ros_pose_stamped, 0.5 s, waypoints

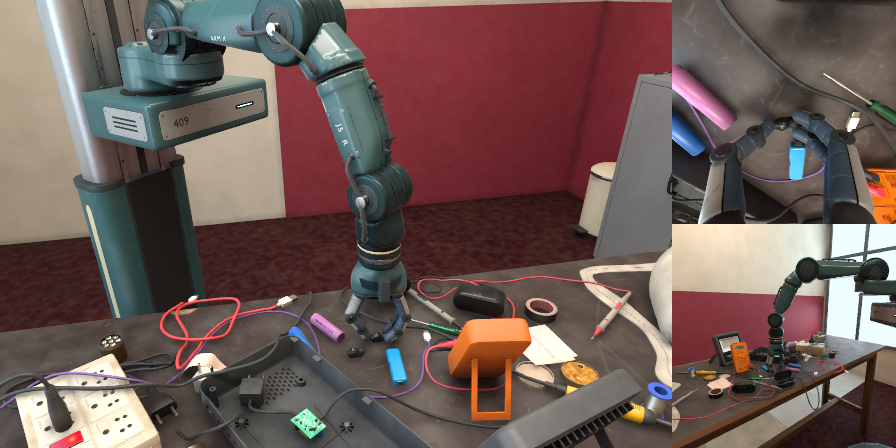R 558 -57 17, 0 0 -100, 75 66 0, 17, tips 0 -17 122, 10 16 123, -10 15 122. Camera 834 -552 477, -52 73 -44, 82 57 -2
pose: {position: {x: 0.5579, y: -0.0570, z: 0.0170}, orientation: {x: 0.414, y: 0.910, z: 0.002, w: 0.000}}
gripper: {position: 0.0175}
thumb: {thumb_x: 0.0000, thumb_y: -0.0168, thumb_z: 0.1217}
index: {index_x: 0.0097, index_y: 0.0156, index_z: 0.1232}
middle: {middle_x: -0.0097, middle_y: 0.0146, middle_z: 0.1224}

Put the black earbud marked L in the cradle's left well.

pose: {position: {x: 0.5521, y: -0.0372, z: 0.0798}, orientation: {x: 0.419, y: 0.908, z: 0.001, w: 0.000}}
gripper: {position: 0.0025}
thumb: {thumb_x: 0.0000, thumb_y: -0.0127, thumb_z: 0.1204}
index: {index_x: 0.0097, index_y: 0.0114, index_z: 0.1222}
middle: {middle_x: -0.0097, middle_y: 0.0128, middle_z: 0.1218}
